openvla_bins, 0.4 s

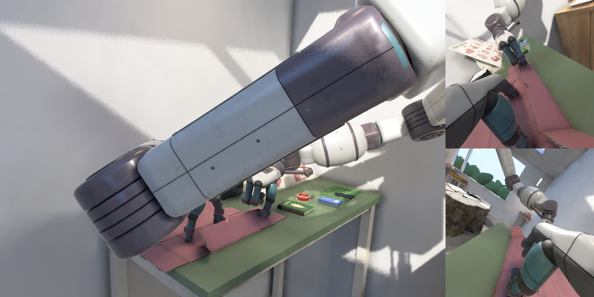R 90 203 1074, -33 94 -10, -64 -30 -70, 5, tips 31 25 134, 30 52 80, 7 49 80. L -54 236 1026, -3 97 24, -63 17 -76, 118, tips 22 9 152, 30 -130 154, 6 -130 155. Base. Camera 1267, 3 -98 -21

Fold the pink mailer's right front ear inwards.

153 135 132 128 128 128 8 128 128 128 128 128 128 128 128 128 128 128 128 128 128 128 222 128 128 128 128 128 128 128 128 128 128 128 128
